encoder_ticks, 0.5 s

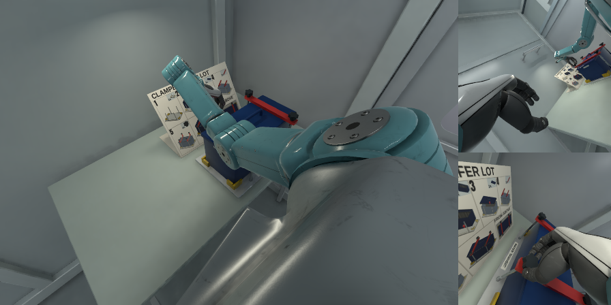R joints 49 18 7 64 -31 -107 80, 516 -517 951, 1 -1 -100, -31 -95 0, 28, tips 15 24 124, 21 66 126, 4 67 125. L joints -27 23 44 132 108 -72 -56, 297 290 1036, 40 -51 -76, -52 56 -64, 40, tips 15 -20 124, 22 -74 125, 4 -74 125. Torso joints 362. Base. Head -54 49. Camera 97 -63 1415, 39 -53 -75, -81 -59 0
2608,2252,2132,2774,1693,830,2962,28,15,24,124,21,66,126,4,67,125,1739,2311,2551,3554,3275,1232,1409,40,15,-20,124,22,-74,125,4,-74,125,362,0,0,2048,1438,2601

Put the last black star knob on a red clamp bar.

2612,2250,2132,2766,1689,827,2973,34,15,20,124,21,69,126,4,70,125,1739,2311,2550,3554,3275,1232,1409,40,15,-19,124,21,-74,125,4,-75,125,362,0,0,2048,1438,2601
